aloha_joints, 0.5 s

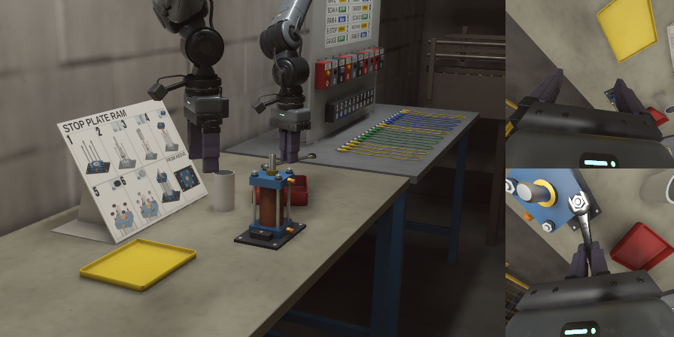R joints 73 19 -126 103 -51 -25 -75, 304 -102 167, -1 0 -100, 91 -40 -1, 13. L joints 51 66 -84 121 -70 -29 4, 303 308 255, 0 0 -100, 72 -70 0, 94. Torso joints 713. Base. Camera -311 1336 564, 43 -86 -26, -89 -45 1
[0.884, 1.157, -1.473, 2.106, -1.223, -0.497, 0.075, 1.00, 1.268, 0.333, -2.207, 1.799, -0.897, -0.428, -1.318, 0.14, 0.713, 0.000, 0.000, 0.000]

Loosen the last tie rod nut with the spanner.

[0.884, 1.157, -1.473, 2.106, -1.223, -0.497, 0.074, 1.00, 1.308, 0.319, -2.208, 1.689, -0.874, -0.326, -2.038, 0.08, 0.713, 0.000, 0.000, 0.000]
